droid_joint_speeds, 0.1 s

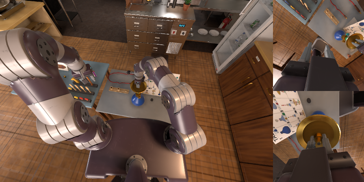R joints -24 53 31 59 0 38 125, 501 5 344, 0 0 -100, -98 19 0, 27. L joints 22 2 19 116 1 35 -1, 376 315 581, 14 4 -99, 37 -93 1, 46. Torso joints 957. Base. Camera 8 4 1115, 49 2 -87, 4 -100 0

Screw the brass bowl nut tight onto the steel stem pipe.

[0.01, -0.01, 0.01, 0.01, -0.03, -0.01, -0.03, 0.53, 0.00, 0.00, 0.00, 0.00, 0.00, 0.00, 0.00, 0.51, 0.000, 0.000, 0.000, 0.00]
